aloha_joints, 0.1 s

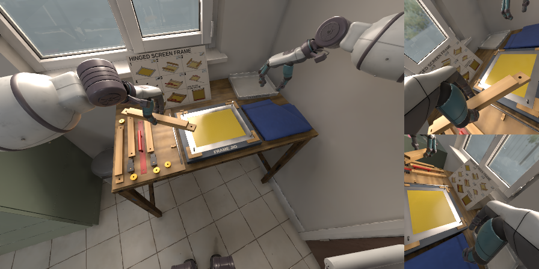R joints 114 70 -97 95 107 -51 -30, 728 -400 223, -1 0 -100, 68 74 -1, 50, tips 22 23 153, 30 93 155, 6 93 154. L joints 89 55 -73 128 51 -71 49, 616 111 205, 0 -1 -100, -91 42 0, 24, tips 21 -33 153, 30 -77 155, 6 -78 154. Torso joints 485. Base. Head -8 54. Camera 186 -10 640, 59 -8 -80, -13 -99 0
[1.559, 0.958, -1.268, 2.238, 0.898, -1.236, 0.860, 0.20, 0.021, -0.033, 0.153, 0.030, -0.077, 0.155, 0.006, -0.078, 0.154, 1.982, 1.227, -1.692, 1.658, 1.872, -0.894, -0.516, 0.42, 0.022, 0.023, 0.153, 0.030, 0.093, 0.155, 0.006, 0.093, 0.154, 0.485, 0.000, 0.000, 0.000, -0.134, 0.935]

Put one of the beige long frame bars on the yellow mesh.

[1.626, 0.926, -1.335, 2.219, 0.899, -1.232, 0.905, 0.08, 0.025, -0.064, 0.143, 0.029, -0.056, 0.147, 0.006, -0.068, 0.150, 1.979, 1.226, -1.693, 1.657, 1.873, -0.892, -0.518, 0.42, 0.022, 0.023, 0.153, 0.030, 0.093, 0.155, 0.006, 0.094, 0.154, 0.486, 0.000, 0.000, 0.000, -0.133, 0.935]
